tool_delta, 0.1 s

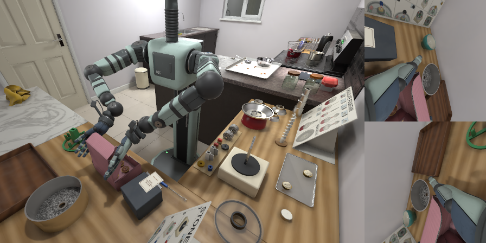R -372 459 477, 2 -7 -100, -66 75 -6, 23, tips 47 87 62, 22 118 85, 4 129 86, -12 122 81. L -292 455 423, -97 -8 -24, -11 -74 66, 24, tips 47 -87 63, 22 -119 83, 4 -129 86, -12 -123 80. Base. Camera 651, 1 58 81, 100 -2 0

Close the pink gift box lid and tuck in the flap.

R492494493504503498500t500500500i501502497m500500501r496499501 L492505494496503501501t500500500i501498497m500501500r495502503 B500500500
